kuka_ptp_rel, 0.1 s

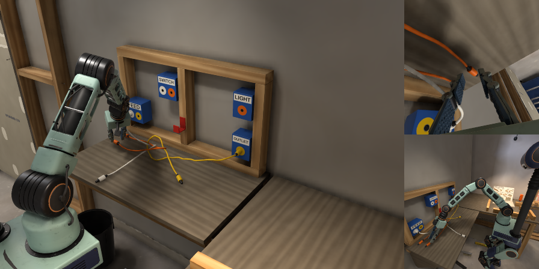R joints -19 45 22 89 12 20 -46, 552 452 55, 23 52 -83, -91 40 0, 35. Torso joints 298. Camera -233 -777 776, 66 60 -45, 66 -75 -1

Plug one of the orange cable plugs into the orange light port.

PTP_REL {A1 -0.27, A2 0.53, A3 -0.15, A4 -0.42, A5 -0.09, A6 -0.13, A7 0.07}
